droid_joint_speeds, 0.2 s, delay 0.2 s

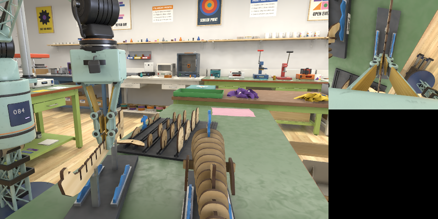R joints 23 54 80 1 46 51, 877 -359 148, 1 1 -100, -96 -26 -1, 5. Torso joints 150. Camera 1202 -857 363, -29 93 -22, 95 30 0

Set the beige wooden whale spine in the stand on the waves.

[0.00, 0.02, 0.01, 0.00, -0.03, 0.00, 1.00, 0.000]
